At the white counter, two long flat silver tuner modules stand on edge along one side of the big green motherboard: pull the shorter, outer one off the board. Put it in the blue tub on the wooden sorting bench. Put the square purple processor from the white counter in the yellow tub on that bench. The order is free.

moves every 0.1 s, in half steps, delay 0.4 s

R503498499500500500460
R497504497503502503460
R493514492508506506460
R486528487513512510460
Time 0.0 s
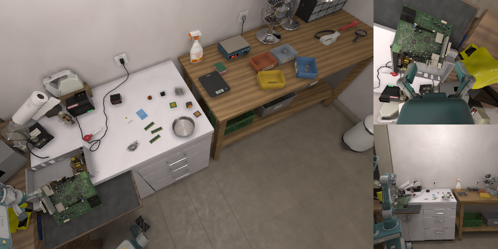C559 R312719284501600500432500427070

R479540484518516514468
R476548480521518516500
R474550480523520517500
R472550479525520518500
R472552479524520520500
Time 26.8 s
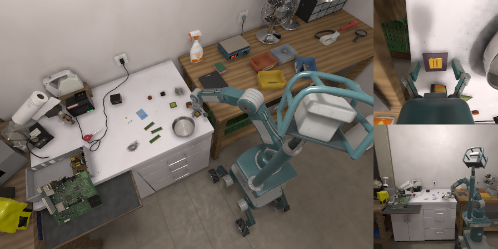C559 R499783437499600500420499440060

R503498499500500500490
R503498499500500500490
R503498499500500500490
hold
hold
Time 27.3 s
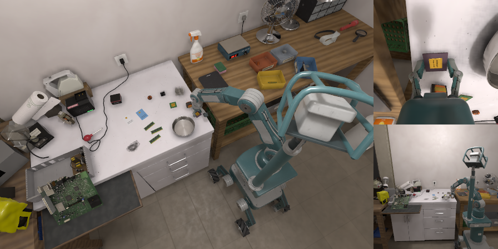C559 R499783437500600500420500440043

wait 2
R506476501
R510450502
R514422504
R522408505
R544412515500504500500
R567428526500508500500
R586452532500510500500
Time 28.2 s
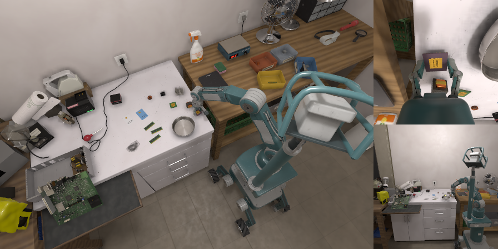C559 R500776438500600500420500440043

R597474537500512500500
R601488539500512500500
R604492538501512498500
R602494537501512498500
R601496539501514498500
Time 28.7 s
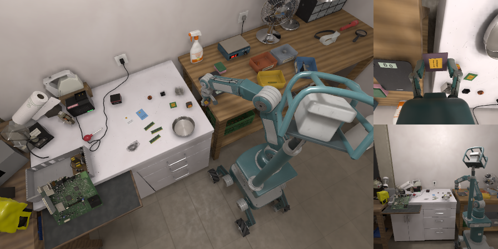C559 R517758444499600500416499445043

R603496540500514500500
R604494538500512500500
R602494537501512498500
R601494539501514498500
R603494540500514500500
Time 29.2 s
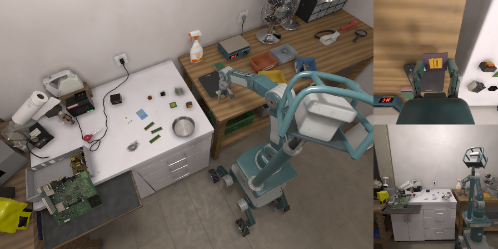C559 R545757455500600500410499456043

R603494540500512500500
R601494539501512498500
R602494537501514498500
R602496537501514498500
R601496539501514498500
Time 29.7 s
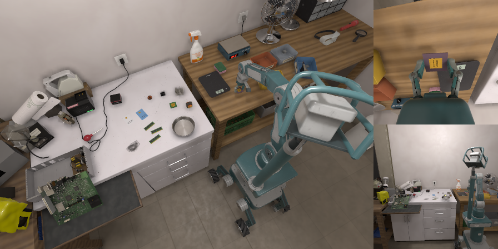C559 R573756466499600499405499468043

R601494539500512500500
R601494539500512500500
R601494539501514498500
R599494538501514498500
R596494536502512501500
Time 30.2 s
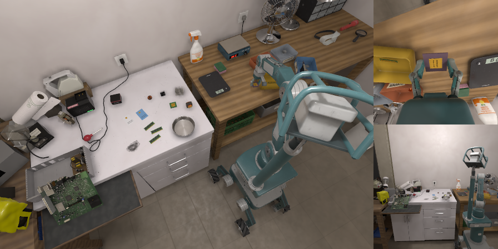C559 R604756478499600499402499481043

R586496532500510500500
R568496524501508498500
R545496516501506498500
R524496506
hold
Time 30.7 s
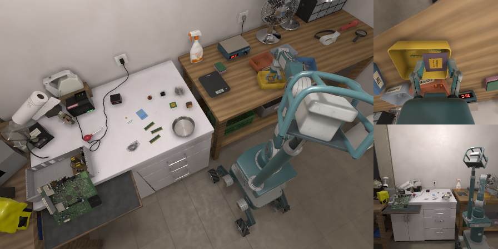C559 R630755488499600499400499493043

hold
hold
hold
hold
R495496496
hold
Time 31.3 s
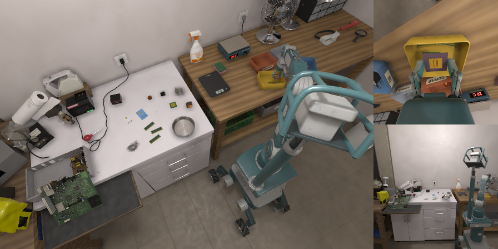C559 R637755490500600499400500496043

hold
hold
R499506517
R499518541
R498534563
R498546574
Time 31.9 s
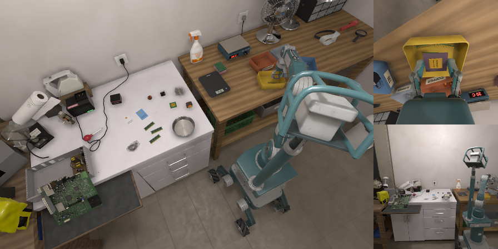C559 R636755490500600499400500496043

R497568560
R498582539502498501500
R499574517
R500560504
R501540498
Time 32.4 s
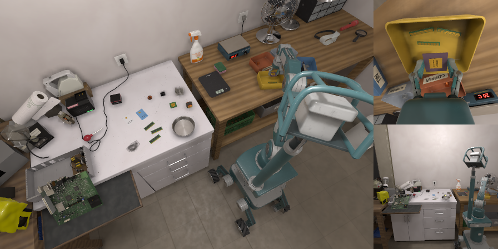C559 R636764505500600499400500495043

R499524497
R499508497
hold
hold
R499504497501500498511
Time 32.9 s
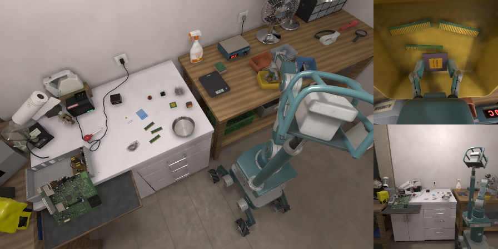C559 R635782509499600499400499495043

hold
R499500497
hold
R501484498
R501466498
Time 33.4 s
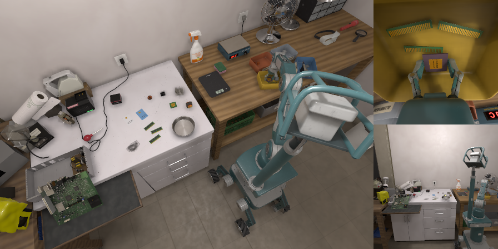C559 R635783509500600499400500494050

R499444497
R499426497
R499416497500500500516
R499414497
R499426497
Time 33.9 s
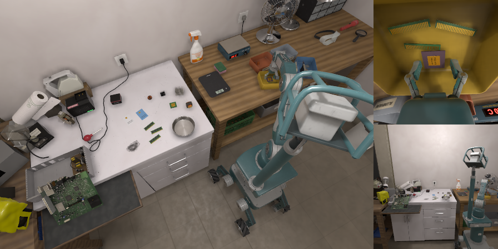C559 R635778509500600500400500494054

R501444498
R501468498
R501484498
hold
hold
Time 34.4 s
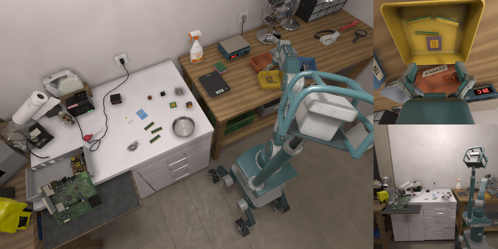C559 R635758509500600500400500495070

R499498497
hold
hold
hold
hold
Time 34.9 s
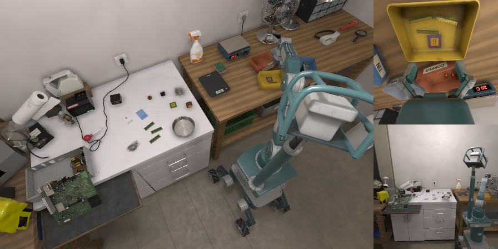C559 R636755509500600499400500495070

hold
hold
hold
hold
hold
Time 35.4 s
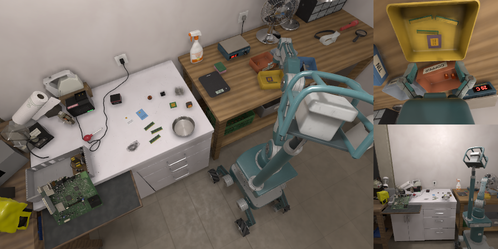C559 R635755509500600499400500495070

done
